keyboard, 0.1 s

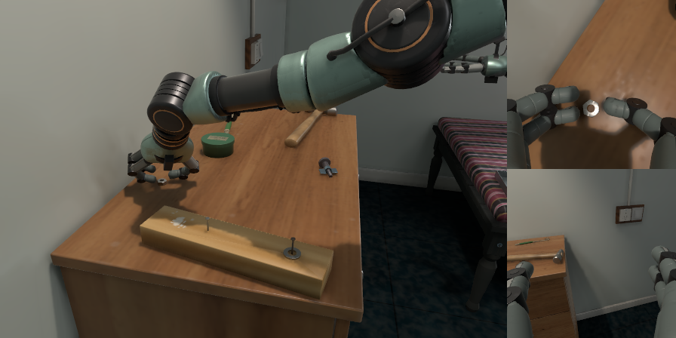R 562 203 1104, -90 7 44, 44 -1 90, 126, tips 0 -75 146, 12 74 147, -12 74 147. L -179 348 666, -29 80 53, 95 16 27, 23, tips 0 21 130, 12 -20 131, -12 -19 130. Camera 1311, 1 44 90, 100 -1 0

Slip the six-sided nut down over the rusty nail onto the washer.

L> f1
